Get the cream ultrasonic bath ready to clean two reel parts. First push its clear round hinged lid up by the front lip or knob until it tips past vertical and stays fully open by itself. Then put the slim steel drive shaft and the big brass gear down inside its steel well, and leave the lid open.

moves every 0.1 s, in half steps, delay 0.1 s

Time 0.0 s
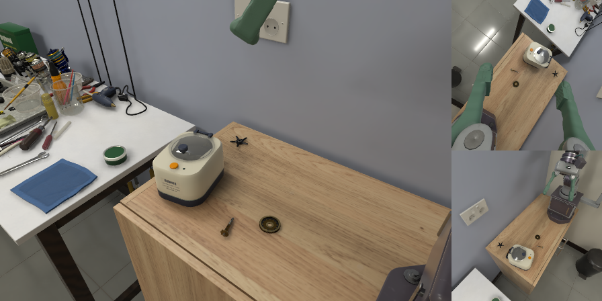C537 R508525347452584525528488595100

hold
R495510507498498499500
R488526516497496498500
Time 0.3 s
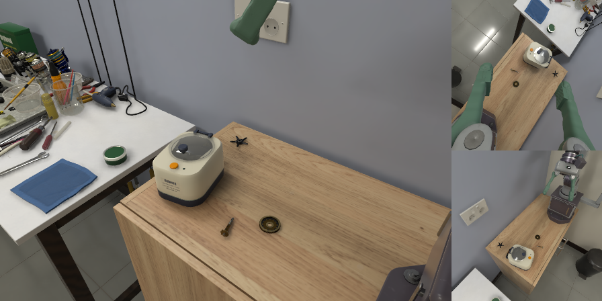C537 R508526348452584524527488596100

R479546529494494498500
R471564541491490496500
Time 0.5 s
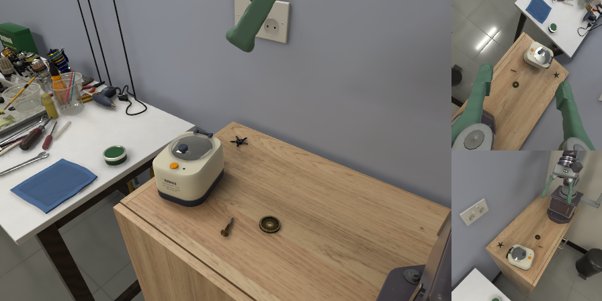C537 R506530351452585521525490596100

R465576549491488496500
R464578551492488497500
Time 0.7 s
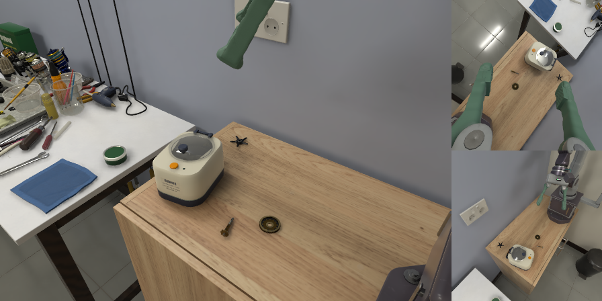C537 R502539356453587515520494598100

R464578551494488498500
R464576551496486499500
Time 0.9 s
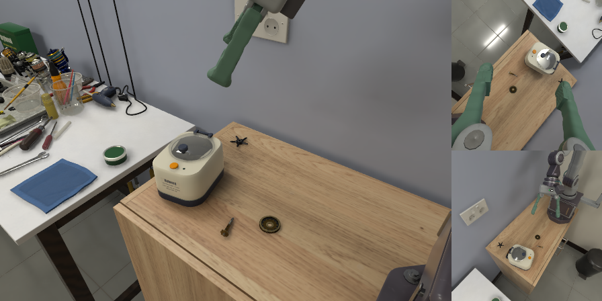C537 R499545360453588512517496598100

R464576551494486501500
R464576551495488504500
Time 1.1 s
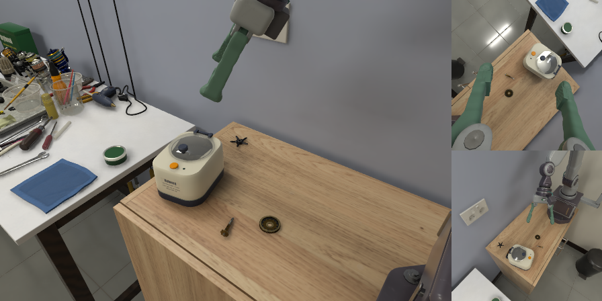C537 R495554366453588507512498599100

R464578551497488505500
R462576551500486507500
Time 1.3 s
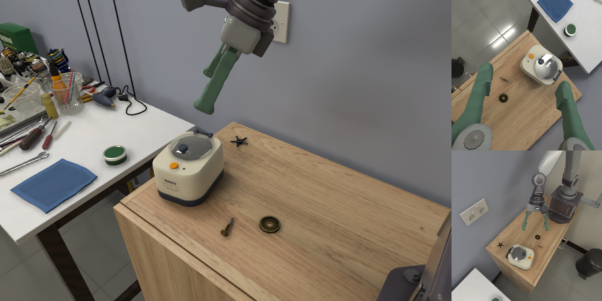C537 R490565373452587502506501600100

R462574551500486510500
R464572551501486513500
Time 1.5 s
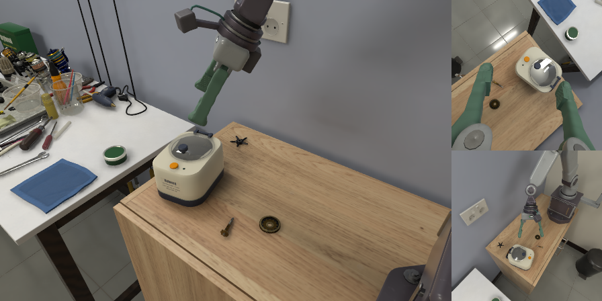C537 R486573378449586499500501600100

R470562543501488513500
R475544532503492510500
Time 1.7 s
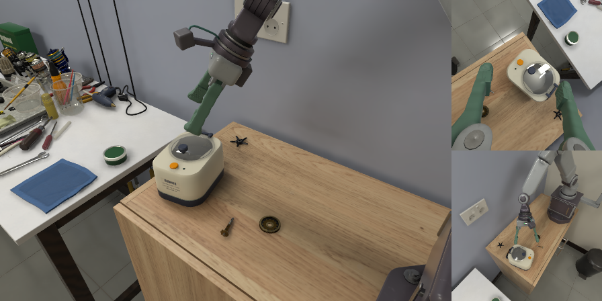C537 R484579382446584497497501600100

R485524518503496507500
hold
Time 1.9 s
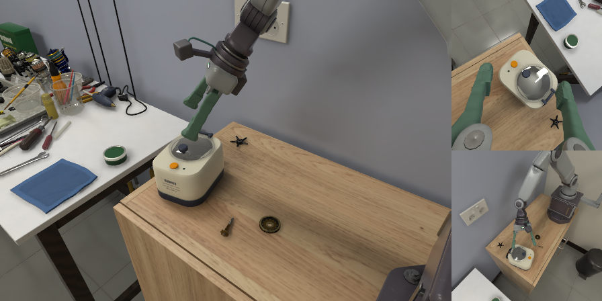C537 R481584385443582496494500600100

R499500502
hold
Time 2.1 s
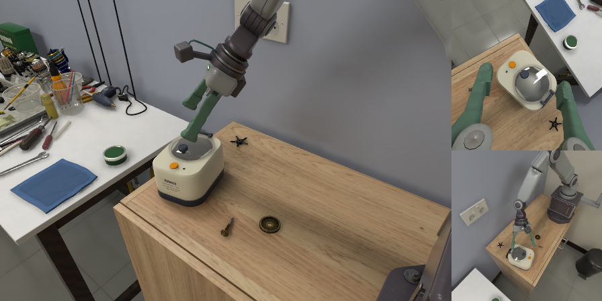C537 R481584385443582496494500600100

R500500500500500500473
R496510499
R488526499500500500460
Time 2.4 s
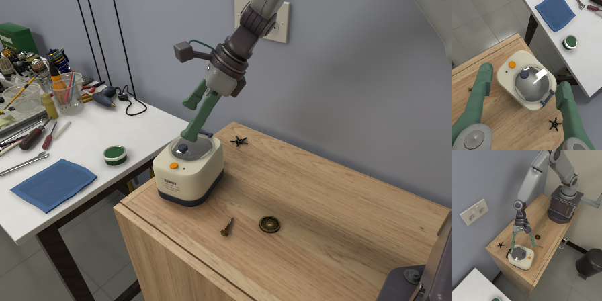C537 R481584385443582496494500600094

R482540497500502500460
R481548496500502500470
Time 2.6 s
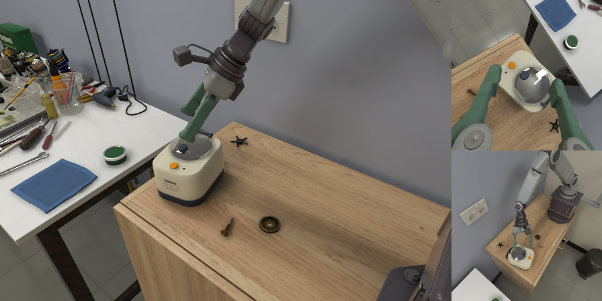C537 R480588385443582497494500600057

R484544498
R488536499
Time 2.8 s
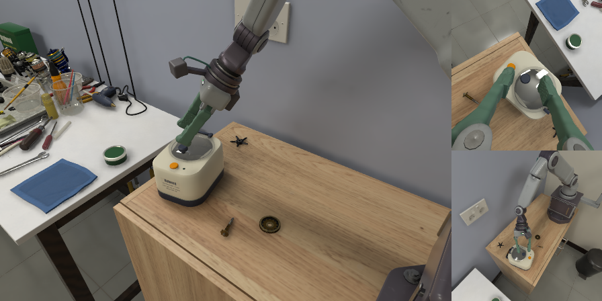C537 R477593385443582497495500600037

R491528499
R493522500
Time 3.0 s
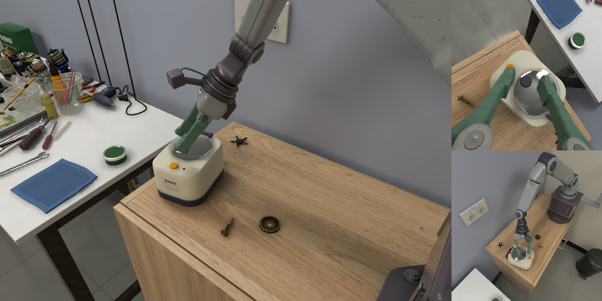C537 R476597385443582497495500600037

R496514499
hold
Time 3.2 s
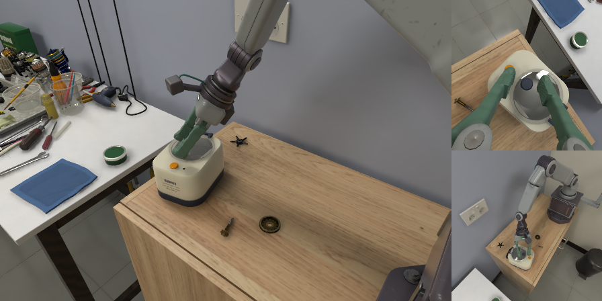C537 R476599385443582497495500600037

R500500500
R502500501500500500480
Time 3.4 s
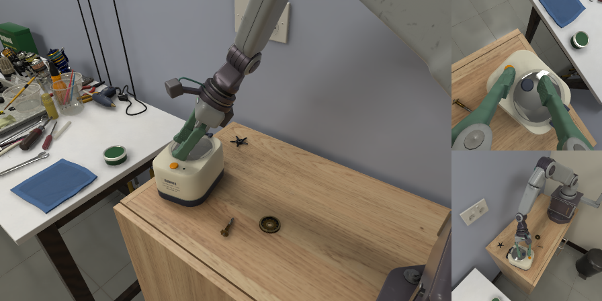C537 R476599385443582497495500600037

hold
R500500500
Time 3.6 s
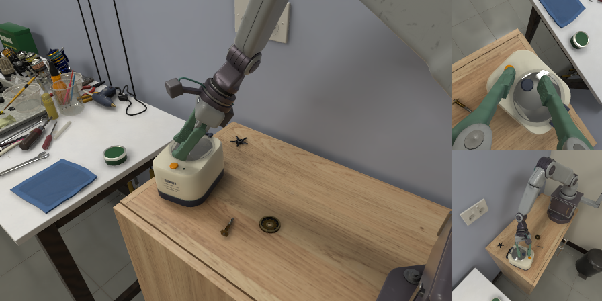C537 R476599385443582497495500600037

hold
hold
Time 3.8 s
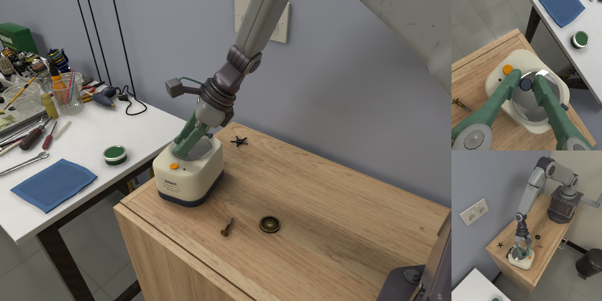C537 R476599385443582497495500600019

hold
R500490503490500510500
R502482504482500519500
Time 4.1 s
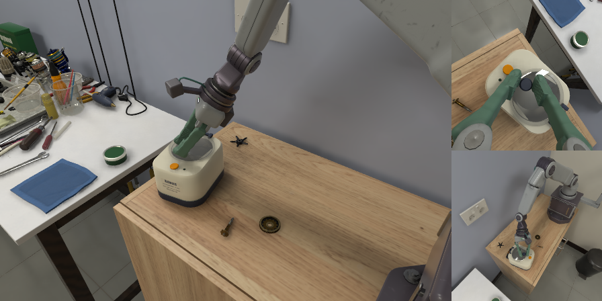C537 R476599385442581496495501600019

R504480508477502523500
R504480508474502523500
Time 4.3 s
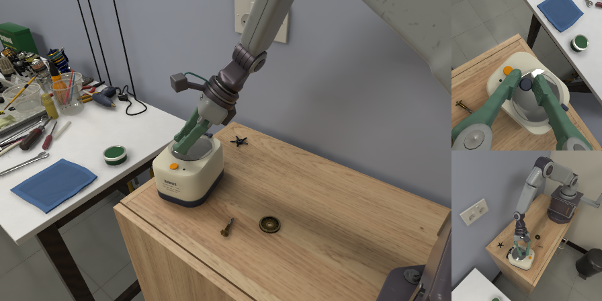C537 R476597385437577491494506600019

R506480509474502523500
R506480509476502524500
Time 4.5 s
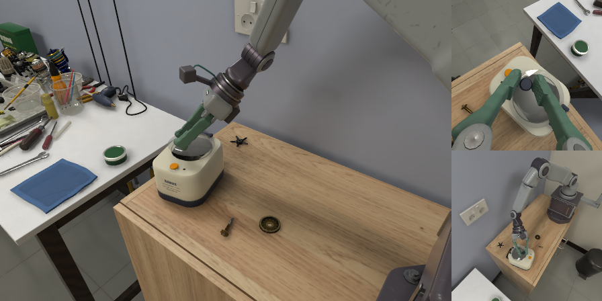C537 R476595386430570485494516599019

R508480510476504524500
R509480511474504523500
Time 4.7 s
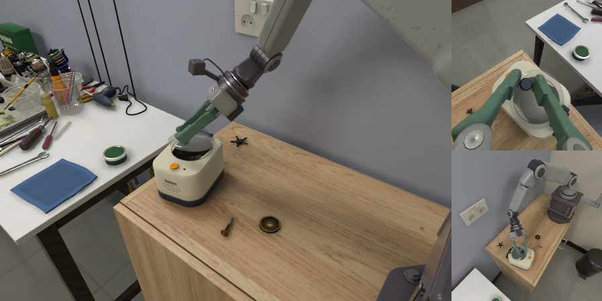C537 R477592387422559478493527596019

R509482511474504523500
R508484513475504522500
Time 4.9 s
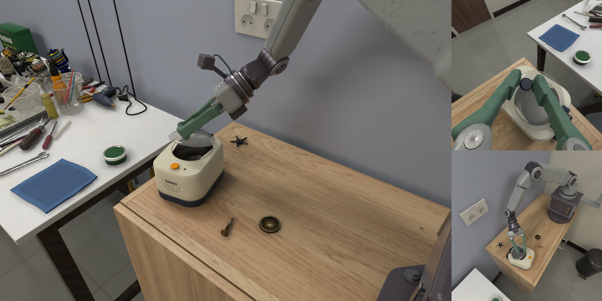C537 R478590389417549473491536593019

R508484513475506522500
R508486516474506523500
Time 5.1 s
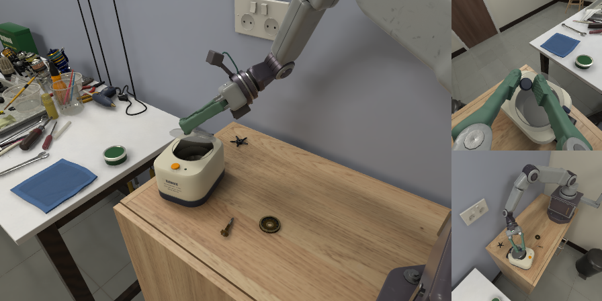C537 R478589390414541471490542590019

R508486516474506523500
R510488517475506522500
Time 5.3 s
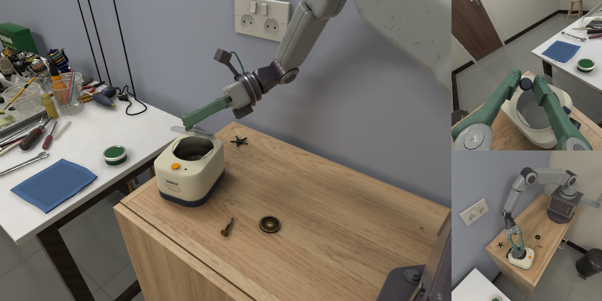C537 R479586392409527469487552584019

R510488517475508522500
R510490517473508520500
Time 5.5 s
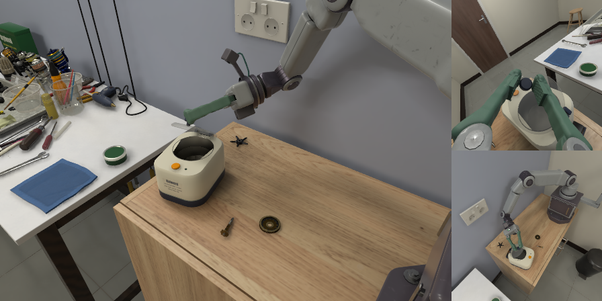C537 R480585393406516469484558580019

R510492517475506519500
R510494514480506515540
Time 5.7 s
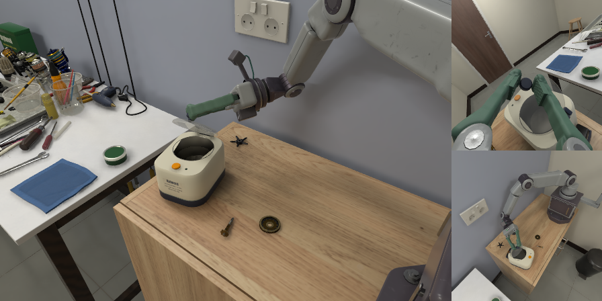C537 R481584395405508470482564575019

R505498506489504509540
R500500503496502502540
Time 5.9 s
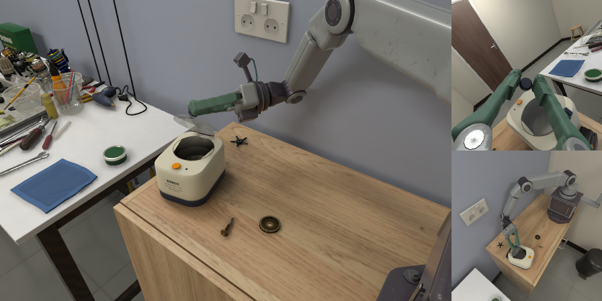C537 R482583396404500472479568570022

R500500500500500500540
hold
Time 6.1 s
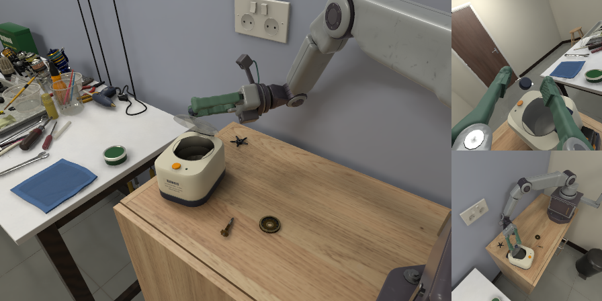C537 R482583397404498473479569569069

hold
R498500499501500498500
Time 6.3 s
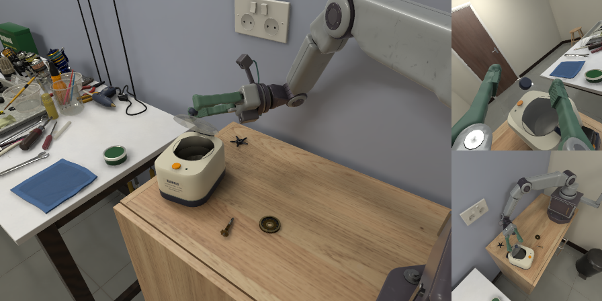C537 R482583397404498473479569569078

R497500498511502491500
R496500495522504483500
